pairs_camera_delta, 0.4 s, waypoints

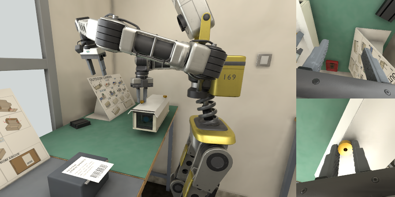R -34 9 833, -1 97 23, 92 -8 39, 23. L -240 -125 750, 12 86 49, -89 -12 43, 60. Base. Camera 368, 2 -97 -23

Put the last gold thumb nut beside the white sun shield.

R: position x=-1 y=+2 z=+1 rotation rx=+0.5 ry=-29.9 rz=-7.1 grip=+15 | L: position x=+0 y=+0 z=+0 | base forward=+0 left=+0 turn_left=+0.0
